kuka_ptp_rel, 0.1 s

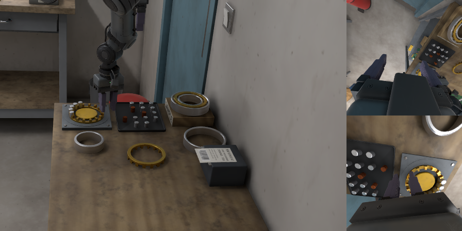R joints 60 55 -117 108 -43 -31 40, 275 -286 913, 0 0 -100, -100 -7 0, 28. L joints 22 -10 -36 91 12 -115 26, 462 -30 1123, 0 0 -100, 0 -100 0, 94. Torso joints 663. Base. Camera -242 -1711 1726, 42 77 -48, 90 -43 10

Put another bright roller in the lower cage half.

R: PTP_REL {A1 1.13, A2 -1.08, A3 0.35, A4 -3.62, A5 -0.47, A6 3.07, A7 -0.44}
L: PTP_REL {A1 -0.03, A2 0.01, A3 0.00, A4 -0.04, A5 0.00, A6 0.07, A7 -0.01}
